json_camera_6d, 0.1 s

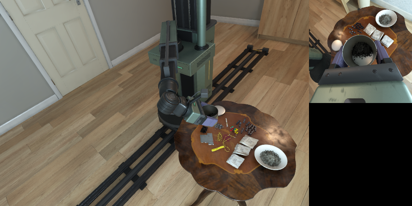R 217 47 731, 92 26 30, 6 66 -75, 67. Base. Camera 1373, -17 -73 -66
{"arm": {"position": [0.217, 0.047, 0.731], "rotation": [0.395, -0.705, -0.589, 0.062, 0.660, -0.749], "gripper": 0.067}, "base": [0.000, 0.000, 0.000]}

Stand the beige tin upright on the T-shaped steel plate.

{"arm": {"position": [0.222, 0.066, 0.748], "rotation": [0.398, -0.705, -0.588, 0.062, 0.660, -0.749], "gripper": 0.061}, "base": [0.000, 0.000, 0.000]}
